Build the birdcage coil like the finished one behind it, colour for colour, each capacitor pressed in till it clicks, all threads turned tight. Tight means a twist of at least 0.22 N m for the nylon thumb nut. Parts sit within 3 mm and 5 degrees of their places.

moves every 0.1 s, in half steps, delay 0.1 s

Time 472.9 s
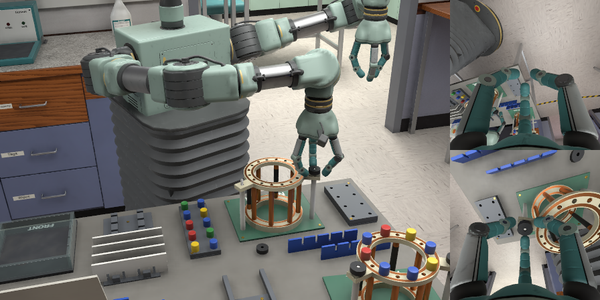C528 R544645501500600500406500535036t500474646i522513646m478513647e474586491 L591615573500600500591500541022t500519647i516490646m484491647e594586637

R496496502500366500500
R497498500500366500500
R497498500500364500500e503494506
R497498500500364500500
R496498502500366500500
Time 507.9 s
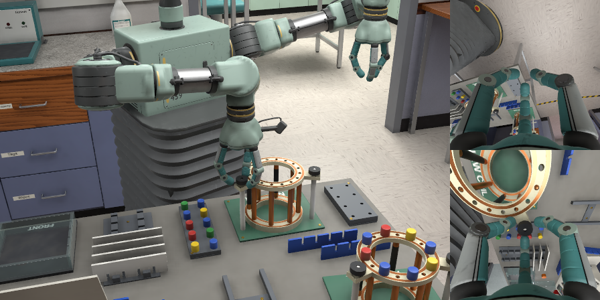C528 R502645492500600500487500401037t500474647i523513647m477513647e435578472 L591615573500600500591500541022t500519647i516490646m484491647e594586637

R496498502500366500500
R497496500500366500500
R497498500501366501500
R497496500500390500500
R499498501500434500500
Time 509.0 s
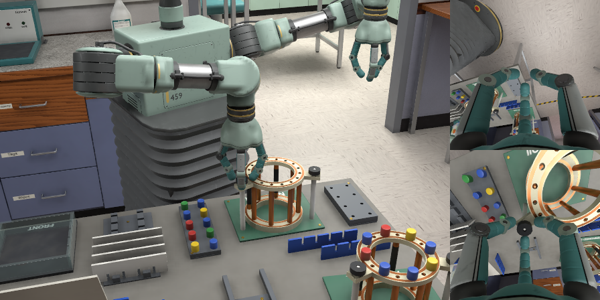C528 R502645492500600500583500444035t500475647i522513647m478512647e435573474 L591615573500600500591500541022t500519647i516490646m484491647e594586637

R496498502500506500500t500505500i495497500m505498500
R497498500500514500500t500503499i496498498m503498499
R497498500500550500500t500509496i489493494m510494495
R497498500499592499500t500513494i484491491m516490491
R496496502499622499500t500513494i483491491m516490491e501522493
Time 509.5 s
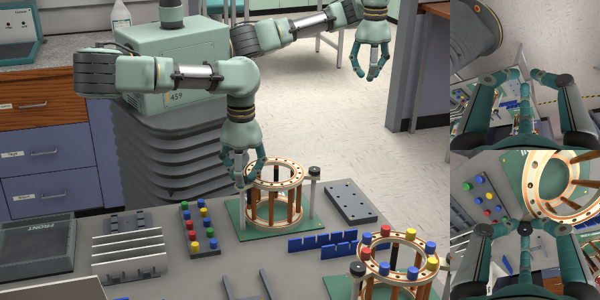C528 R502645492499600500565500424023t500480646i517509646m484510646e435574473 L591615573500600500591500541022t500519647i516490646m484491647e594586637

R496496502499632499500t500514493i481491490m517489490
R497496500501634499500t500512495i484493492m514490492
R497496500501636499500t500509496i486494494m511492494
R496496502500636500500
R496496502499636499500
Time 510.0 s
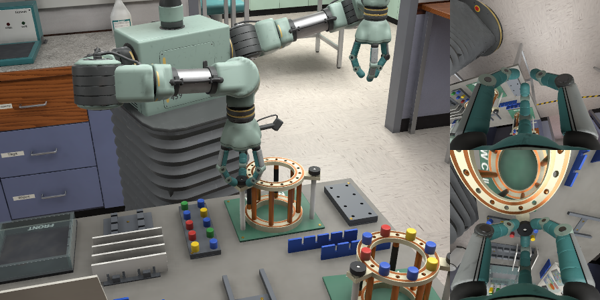C528 R501645492500600500469500405023t500481646i517509646m484510646e434579472 L591615573500600500591500541022t500519647i516490646m484491647e594586637

R496496502499634499500
R496496502500634500500
R496496502500634500500
R497496503500636500500
R497496503500634500500t500510496i485493493m512492494e503530494
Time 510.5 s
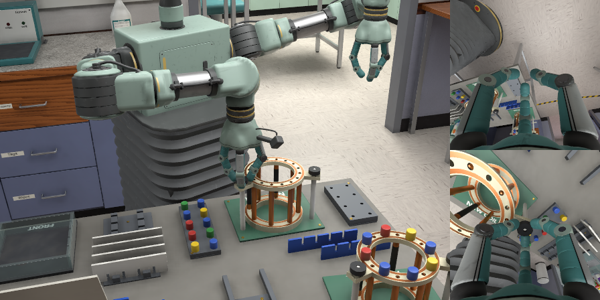C528 R501645492500600500402500478023t500481646i517509646m484510646e434583471 L591615573500600500591500541022t500519647i516490646m484491647e594586637

R497496503500634500500t500509497i487495494m510493495
R497496503500634500500t500510496i485494493m512492494
R497498503500636500500t500512495i484493492m514491493
R499498501500636500500t500510495i487494493m511493494
R497496500500634500500i486493493m512492494
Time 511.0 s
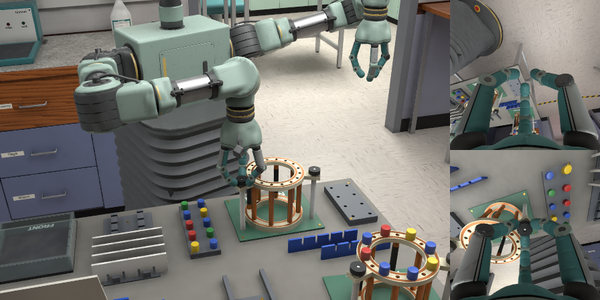C528 R501645492500600500432500573022t500481646i517509646m484510646e435590470 L591615573500600500591500541022t500519647i516490646m484491647e594586637

R499496501500634500500t500511495i485493492m513492493
R497498503500634500500t500507497i489496495m508494496e507536498
R497496503500634500500m509494496
R497496500500634500500t500509496i488495494m510493495
R497496500500634500500t500508497i489495495m510494495e513540501
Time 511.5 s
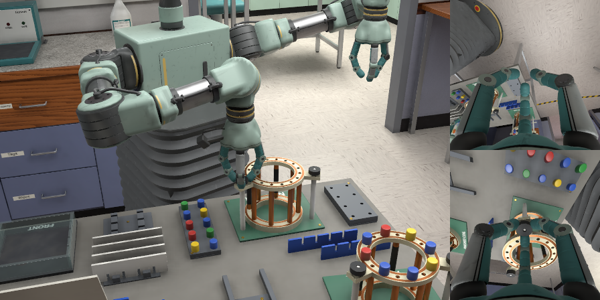C528 R501645492500600500528500596023t500480646i516509646m483510646e436597469 L591615573500600500591500541022t500519647i516490646m484491647e594586637

R497498500499636499500
R499498501499636499500
R497498500500634500500
R497498500500634500500
R497498500500632500500i490496495m509494495
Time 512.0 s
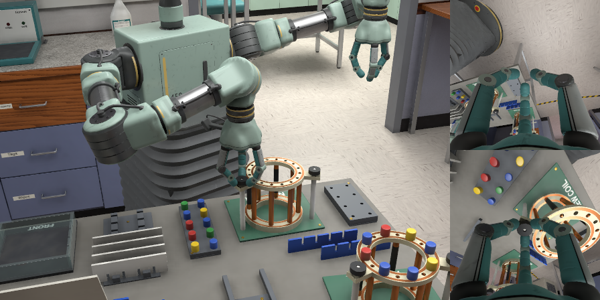C528 R501645492500600500597500525023t500480646i517509646m483510646e438605470 L591615574500600500591500541022t500519647i516490646m484491647e594586637

R497498500500626500500
R497496500500616500500e519544509
R497496503500590500500
R497498503500554500500
hold
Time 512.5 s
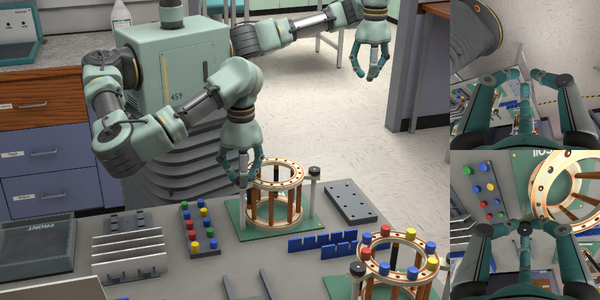C528 R501645492500600500586500449023t500481646i516510646m483510646e441614471 L591615573500600500591500541022t500519647i516490646m484491647e594586637

hold
Ri489494495m510494495
hold
R497496500500498500500t500504499i495497498m505497498
R497496500500494500500t500499500i500501500m500499500
R497496500500470500500t500498500i501501500m499501500
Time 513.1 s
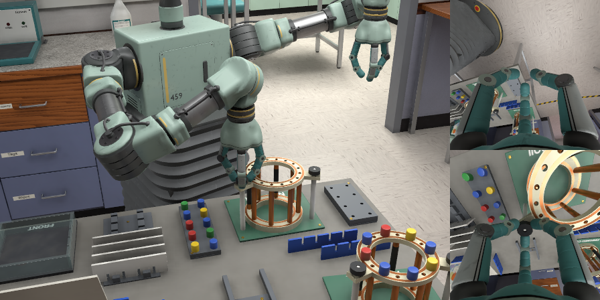C528 R502645492499600500585500448024t500480646i517510646m482510646e441614471 L591615573500600500591500541022t500519647i516490646m484491647e594586637

R497498500500426500500t500497500i502501500m498501500e490468493
R497498500500390500500t500497500i503502500m497502500
R496498502501370499500t500497500
R496498502501366499500i503501500e487450493
R497496500500366500500m499501500
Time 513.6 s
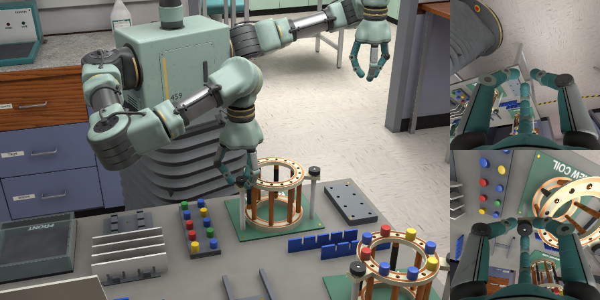C528 R501645492500600500597500522032t500476646i520512646m479512646e438606470 L591615574500600500591500541022t500519647i516490646m484491647e594586637

R497496500500366500500t500499500
R499496501500366500500t500499500i501500500m499501500
R497498500500366500500t500499500
R497498500500366500500
R496498502500366500500
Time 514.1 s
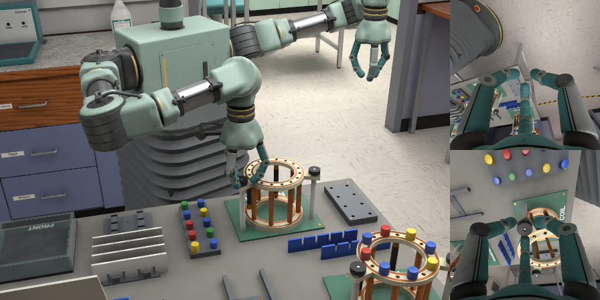C528 R502645492500600499530501595035t500474646i522512646m478513647e436596469 L591615573500600500591500541022t500519647i516490646m484491647e594586637

R496498502500366500500
R496498502500366500500
R497498500500366500500
R499496501500366500500
R499496501500366500500
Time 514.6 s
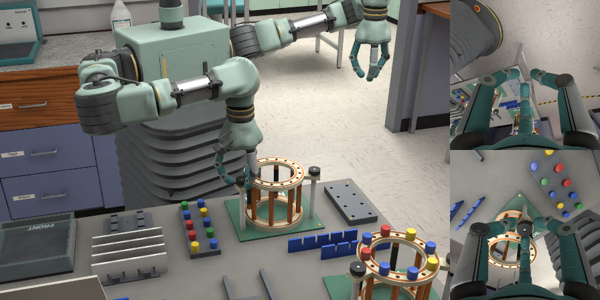C528 R501645492500600499434500575035t500474646i522512646m478513647e435588470 L591615573500600500591500541022t500519647i516490646m484491647e594586637

R499498501500366500500
R497498500500366500500e500482503
R497498500500366500500
R497496500500364500500
R497498500500364500500
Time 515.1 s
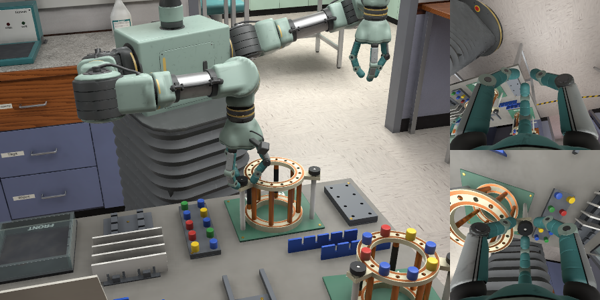C528 R501645492500600499402500481035t500474646i522512646m478513647e434583471 L591615573500600500591500541022t500519647i516490646m484491647e594586637

R496498502501364501500
R497498500500366500500
R496498502500366500500
R497496500500366500500
R497498500500366500500
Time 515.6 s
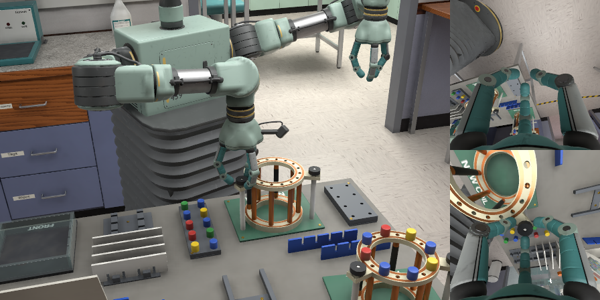C528 R501645492500600500466500406035t500474646i522512646m478513647e434578472 L591615573500600500591500541022t500519647i516490646m484491647e594586637

R497496500500366500500
R497498500500366500500
R497498503500364500500
R499498501500364500500
R499498501500390500500
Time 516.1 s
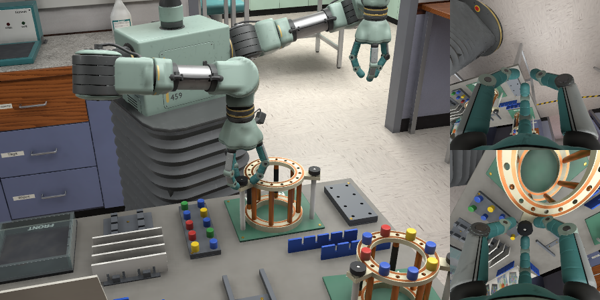C528 R501645492500600500564500423035t500474646i522512646m478513647e434574473 L591615573500600500591500541022t500519647i516490646m484491647e594586637

R497498500500434500500
hold
hold
hold
R496496502500504500500t500504500i497498500m503498500
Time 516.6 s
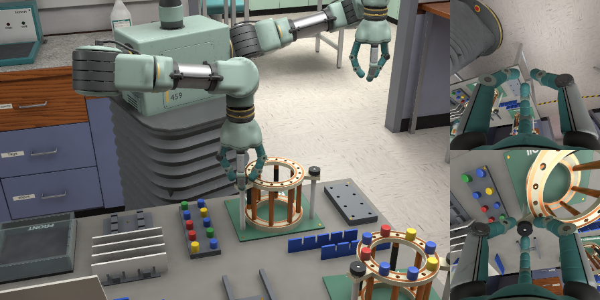C528 R501645492500600500583500445035t500474646i522512646m478513647e434573474 L591615573500600500591500541022t500519647i516490646m484491647e594586637

R499496501500506500500i496498500m504497500
R499496501500506500500t500505500i496498500
R499496501500514500500t500504500i496498500m504498500
R496498502500550500500t500505498i493496497m507496497
R496498502500592500500t500512495i485491492m515491492
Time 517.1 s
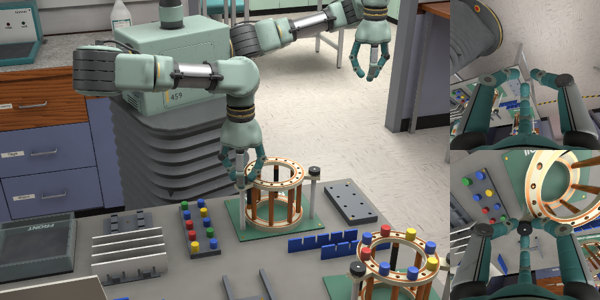C528 R502645492500600500576500435025t500480647i517510647m482511647e435573474 L591615573500600500591500541022t500519647i516490646m484491647e594586637

R497498500500622500500t500516492i480489488m520487488e501522493
R497498500500632500500t500513493i481491489m517488489
R496498502500634500500t500512494i482492491m515488491
R496496502499634499500i483493491
R497496503499636499500i482493490
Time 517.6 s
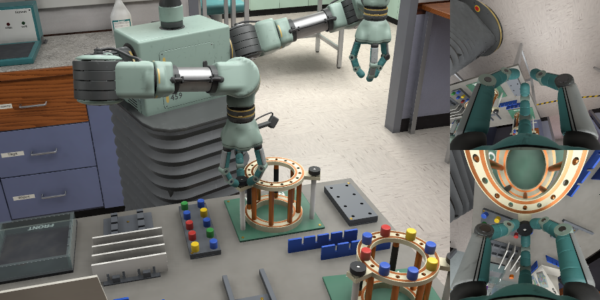C528 R501645492500600500489500401022t500481645i517508646m484511646e435577472 L591615573500600500591500541022t500519647i516490646m484491647e594586637

R497496503499636499500t500513494i481493490m515487490
R496496502500636500500
R496496502500634500500
R497496503500634500500
R497496503499634499500
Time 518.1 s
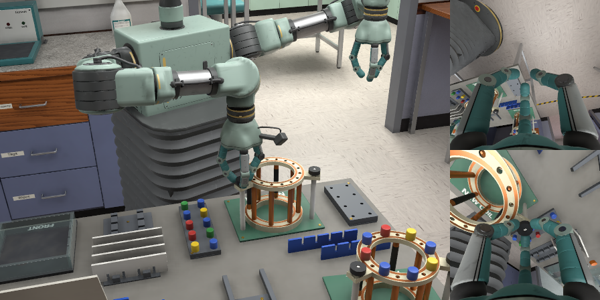C528 R501645492499600500409499459022t500481645i517509646m484510646e434581471 L591615573500600500591500541022t500519647i516490646m484491647e594586637

R497496503499634499500
R497496503500634500500e501534493
R497496503500634500500
R497498503500636500500
R497496503499636499500
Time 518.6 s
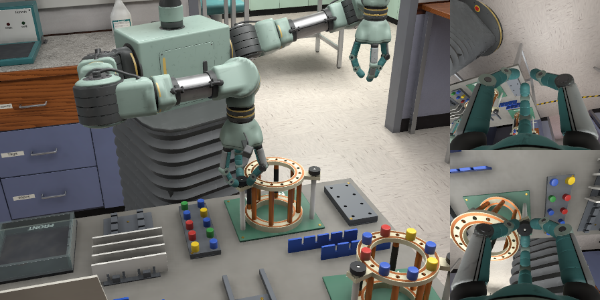C528 R501645492499600500418500557022t500481646i517509646m484510645e435587470 L591615573500600500591500541022t500519647i516490646m484491647e594586637

R499496501499634499500
R499496501500634500500
R499496501500634500500
R499496501500634500500
R499496501499634499500i481494490m514487491
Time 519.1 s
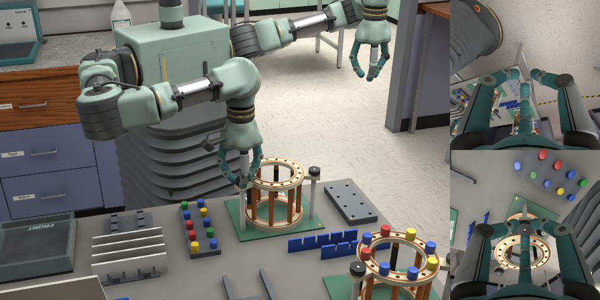C528 R501645492500600500507500600022t500481646i517508646m484510645e436594469 L591615573500600500591500541022t500519647i516490646m484491647e594586637

R499496501499634499500
R497496500499636499500e508542500
R497496500500636500500
R497498500501634499500
R497496500500634500500
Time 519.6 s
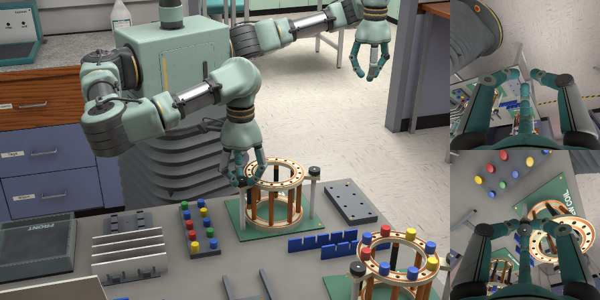C528 R501645492500600500590500544022t500481646i516509645m483509646e437602469 L591615574500600500591500541022t500519647i516490646m484491647e594586637

R497496500500632500500
R497496500500626500500
R497496500499616499500
R497496500499590499500
R497498503500554500500
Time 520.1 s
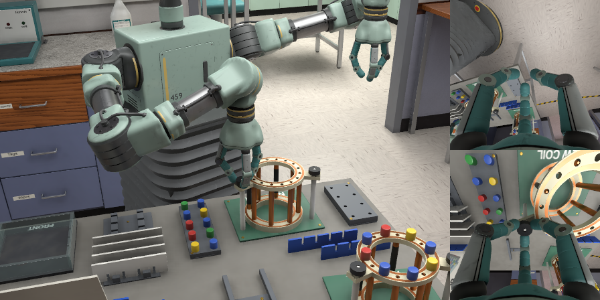C528 R502645492500600500589500455022t500481646i516509645m483509646e440612471 L591615574500600500591500541022t500519647i516490646m484491647e594586637

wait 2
Ri483492491m517488490
hold
R497496500500498500500t500507497i491496496m509494496
R497496500500496500500t500499500i499500500m500499500
R496496499500470500500t500498500i501501500m499500500
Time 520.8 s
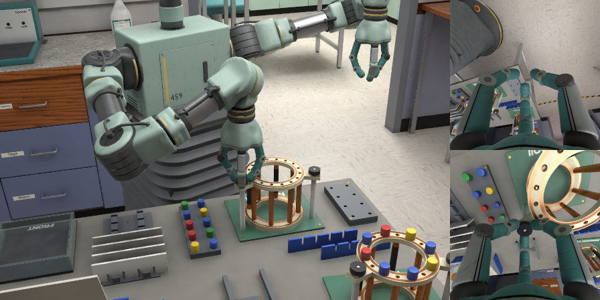C528 R502645492499600500585500448023t500481646i516510646m482509646e441614471 L591615573500600500591500541022t500519647i516490646m484491647e594586637

R496498499500426500500t500498500i502501500m498501500e490466493
R496498499500388500500t500497500i503502500m497502500
R496498502501370499500
R497498503501368499500e487452493
R499496501501366499500t500498500i502501500m499501500
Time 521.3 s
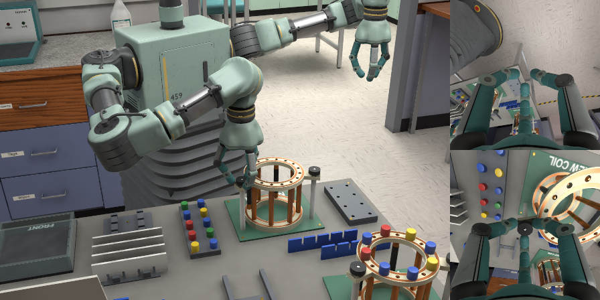C528 R501645492500600500599500512031t500476646i519512646m478511646e438606470 L591615573500600500591500541022t500519647i516490646m484491647e594586637

R499496501500366500500i503501500m499501500
R497496500500366500500t500498500m499501500
R496498502500366500500
R497498500500366500500m500501500
R497498500500366500500
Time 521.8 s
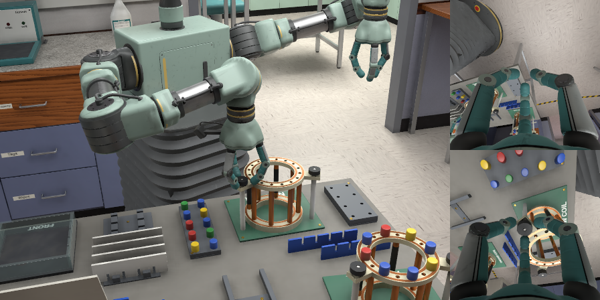C528 R501645492500600500540500592036t500474646i522513646m477512647e436596469 L591615574500600500591500541022t500519647i516490646m484491647e594586637

R497498500500366500500
R496498502500366500500
R496498502500366500500
R497496500500366500500
R497496500500366500500
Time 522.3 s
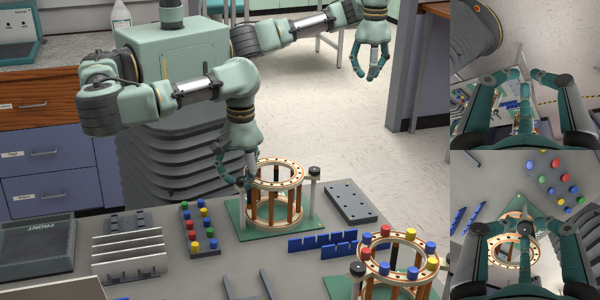C528 R501645492500600500442500581036t500474646i522513646m477513647e435588470 L591615573500600500591500541022t500519647i516490646m484491647e594586637

R499496501500366500500
R499498501500364500500e504482504
R499498501500364500500
R497498500500366500500
R497498500500366500500
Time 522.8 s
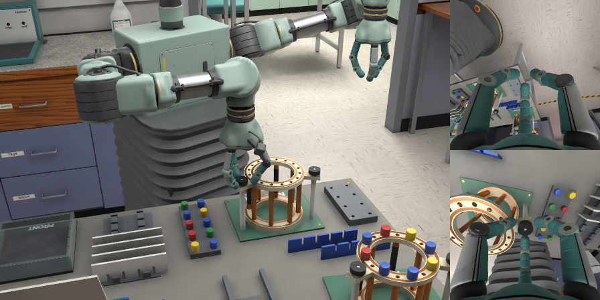C528 R502645492500600499400500491036t500474646i522513646m477513647e435583471 L591615573500600500591500541022t500519647i516490646m484491647e594586637

R496498502501366501500
R496496502501366501500
R496498502501366501500
R497498500501364499500
R497498500501364499500
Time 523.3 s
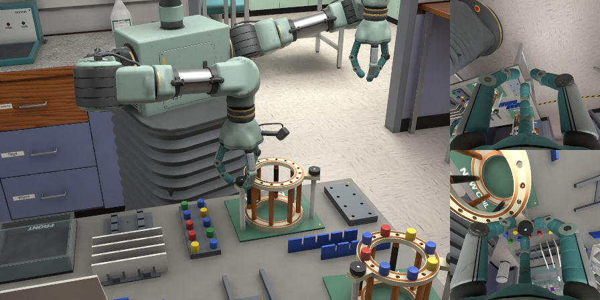C528 R501645492499600500456499410036t500474646i522513646m477513647e435578472 L591615574500600500591500541022t500519647i516490646m484491647e594586637

R497496500501366499500
R497496500500366500500
R497498500500366500500
R497498500500364500500
R499498501500390500500
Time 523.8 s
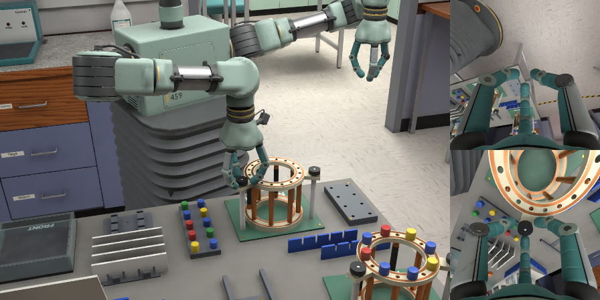C528 R501645492500600500555500417036t500474646i522513646m477513647e434574473 L591615573500600500591500541022t500519647i516490646m484491647e594586637

R497498503500434500500
hold
hold
hold
R497498500500502500500t500503500i498498500m503498500
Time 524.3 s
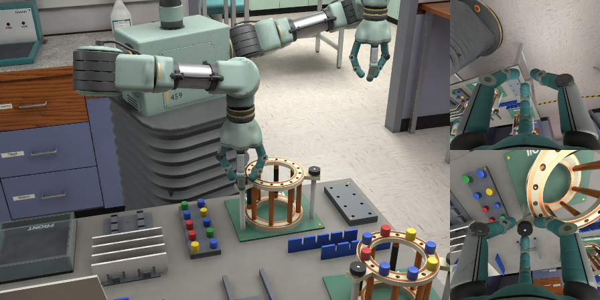C528 R501645492500600500583500445036t500474646i522513646m477513647e435573474 L591615573500600500591500541022t500519647i516490646m484491647e594586637

R499498499500504500500i497498500m504498500
R499498499500506500500t500504500m504498500
R497498500500514500500t500504501i497498501m504497500
R496498502500550500500t500504501i497498501m504497500
R496498502499590499500t500504500i496498500
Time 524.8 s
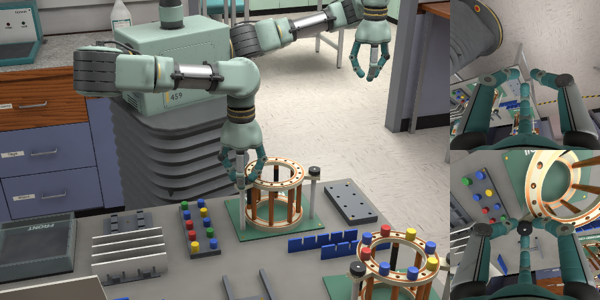C528 R502645492499600500577500436026t500479647i519511647m482510647e435573474 L591615573500600500591500541022t500519647i516490646m484491647e594586637

R497498500499620499500t500504498i495497497m506497497
R499498501499628499500t500510495i488493493m513492493e501524493
R499498501501632499500t500512494i485492492m515490491
R499496501501632499500t500510495i487494493m513491492
R497496500500632500500t500511495i486494493m514490492
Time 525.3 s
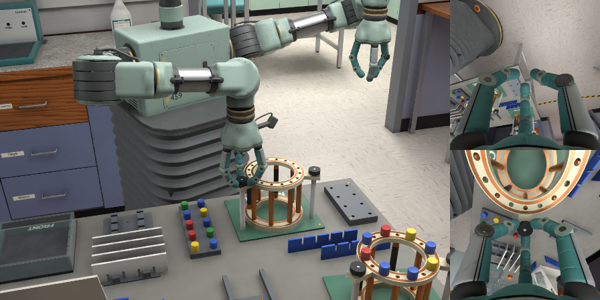C528 R501645492500600500491500400022t500481646i517509646m484510646e434578472 L591615573500600500591500541022t500519647i516490646m484491647e594586637

R499496501500632500500t500510495i487494493m513490492
R499496501499632499500i486494493
R497496500499632499500m514490492
R497496500500630500500t500512494i484491491m517488490
R497496500500630500500t500511495i486492493m515489491
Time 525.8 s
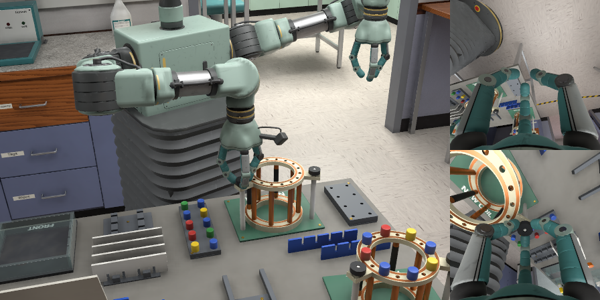C528 R501645492500600500411500454022t500481646i516509646m484510646e434581471 L591615573500600500591500541022t500519647i516490646m484491647e594586637

R499496501500632500500
R499496501499632499500
R499496501499632499500e503530494
R497496500500632500500t500512494i484492491m516488490
R497496500500632500500t500511495i485493492m515489491
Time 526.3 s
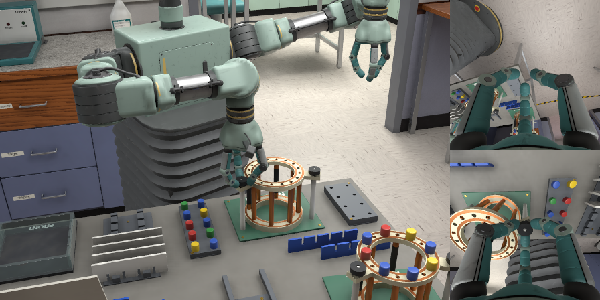C528 R501645492500600500414500551022t500481646i517509646m484510646e435587470 L591615573500600500591500541022t500519647i516490646m484491647e594586637

R497496500500632500500
R499496501500630500500
R499496501500630500500
R499496501500632500500
R497496500500630500500t500512494i484493491m516488490
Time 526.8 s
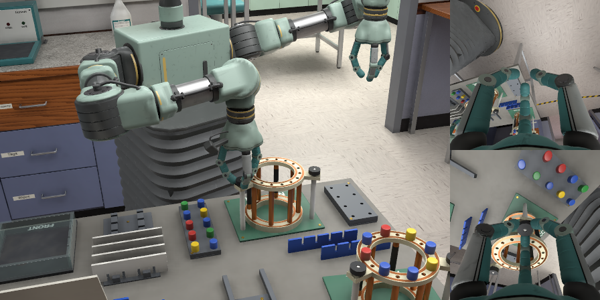C528 R502645492500600500498500600022t500481646i517509646m484510646e435593469 L591615573500600500591500541022t500519647i516490646m484491647e594586637

R496496502500620500500e508534500
R496496502500608500500i484494492m514488491
R496496502500602500500t500513494i483494491m515487490
R496496502500594500500t500515493i480493490m518485488
R497496503500564500500t500517491i477492487m520483486
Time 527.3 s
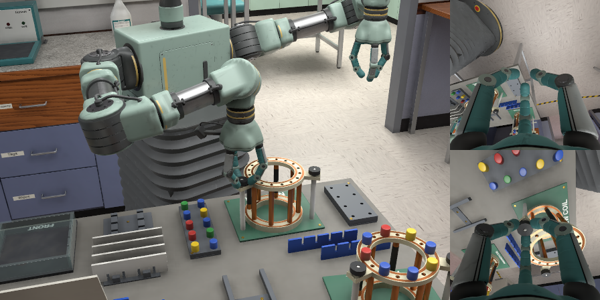C528 R502646492500600500573500568022t500481646i518508646m485511646e436600469 L591615573500600500591500541022t500519647i516490646m484491647e594586637

R497496503500532500500t500518491i476491487m520482485
Ri475493486
Ri475494487
Rm518480485
R497496500500506500500
R497496500500532500500i475495488
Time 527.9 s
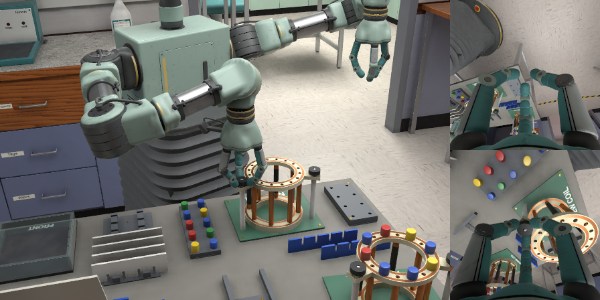C528 R502646492500600500582500557022t500481646i518507646m486511646e437601469 L591615573500600500591500541022t500519647i516490646m484491647e594586637

R497496500500562500500
R497496503500584500500i475496488m517479486
R497496500500584500500
R497496500500560500500i476498488m515477486
hold
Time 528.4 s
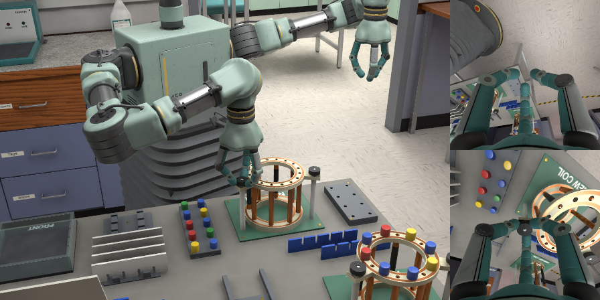C528 R502646492500600500600500509021t500481646i517507646m486511646e437605469 L591615573500600500591500541022t500519647i516490646m484491647e594586637

hold
Rt500517491m515478486
hold
R496496502500506500500i476498489
R496496502500528500500
R496496502500546500500
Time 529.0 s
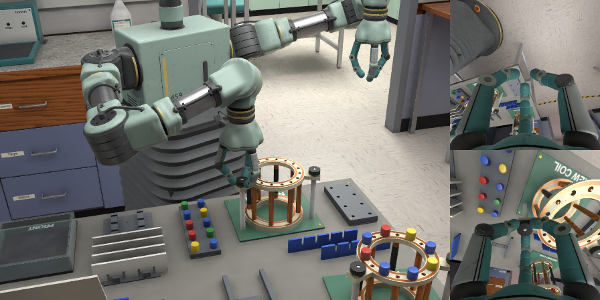C528 R502645492500600500600500502021t500481646i517508646m485510646e438605470 L591615573500600500591500541022t500519647i516490646m484491647e594586637

R497496503500542500500i476499488m515478486
hold
hold
R497496503500504500500
hold
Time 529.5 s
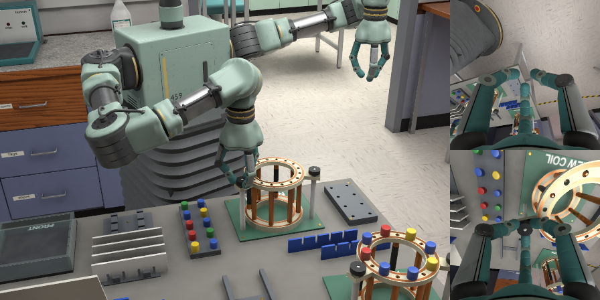C528 R502645492500600500599500484021t500481646i517508646m485510646e438606470 L591615573500600500591500541022t500519647i516490646m484491647e594586637

Rt501517491i475500488m515476485
Rt500513494i482496492m515484490
R497496500499500499500t500505498i493500498m504494497
R497496500500492500500t500499500i501500500m500501500
R497496500500462500500t500498500i502501500m498501500
